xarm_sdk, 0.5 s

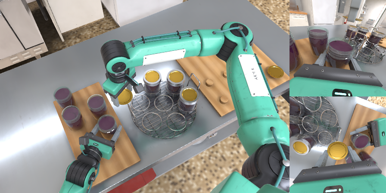R 553 -238 161, 0 0 -100, -11 99 0, 65. L 550 -151 55, 33 -91 -24, -94 -34 0, 65. Base. Camera 194 31 882, 35 -38 -86, -75 -66 -2
right.set_servo_cartesian([552.8, -237.9, 161.1, -180.0, -0.2, -173.6])
right.set_gripper_position(504)
left.set_servo_cartesian([549.6, -150.9, 55.2, -179.7, -76.1, -70.3])
left.set_gripper_position(505)
base.move(0.0, 0.0, 0.0)

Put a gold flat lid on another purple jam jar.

right.set_servo_cartesian([599.6, -137.2, 156.8, -180.1, -0.2, -174.0])
right.set_gripper_position(421)
left.set_servo_cartesian([549.7, -150.4, 55.2, -179.7, -76.0, -70.4])
left.set_gripper_position(384)
